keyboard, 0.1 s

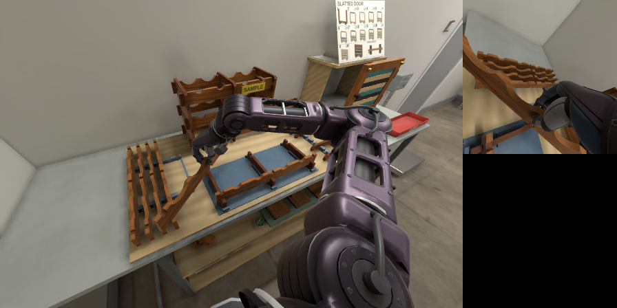R -78 354 360, 2 100 3, -92 1 39, 7, tips 13 30 104, 20 50 105, 5 50 105, -9 36 47, -18 35 43. Base. Head -42 42. Camera 1351, 0 67 74, 100 0 0

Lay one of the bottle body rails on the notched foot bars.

> d13 f4 w13 e5 x7
